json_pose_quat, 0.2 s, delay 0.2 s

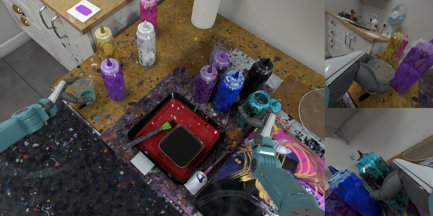R 559 -573 896, 87 42 -23, 44 -90 2, 44, tips 15 18 123, 20 77 124, 4 77 125. L 663 -12 856, 22 -86 -46, -97 -25 0, 59, tips 15 -10 124, 21 -84 125, 4 -84 125. Camera 195 -240 1609, 46 -5 -89, -6 -100 3
{"right": {"position": [0.559, -0.573, 0.896], "rotation": [0.134, -0.763, -0.182, -0.605], "gripper": 0.044, "thumb": [0.015, 0.018, 0.123], "index": [0.020, 0.077, 0.124], "middle": [0.004, 0.077, 0.125]}, "left": {"position": [0.663, -0.012, 0.856], "rotation": [0.320, 0.674, -0.524, 0.411], "gripper": 0.059, "thumb": [0.015, -0.010, 0.124], "index": [0.021, -0.084, 0.125], "middle": [0.004, -0.084, 0.125]}}

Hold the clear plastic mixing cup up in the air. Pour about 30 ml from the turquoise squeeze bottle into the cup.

{"right": {"position": [0.559, -0.573, 0.897], "rotation": [0.133, -0.764, -0.183, -0.605], "gripper": 0.031, "thumb": [0.015, 0.026, 0.122], "index": [0.020, 0.071, 0.124], "middle": [0.004, 0.075, 0.125]}, "left": {"position": [0.662, -0.012, 0.856], "gripper": 0.056, "thumb": [0.015, -0.011, 0.124]}}
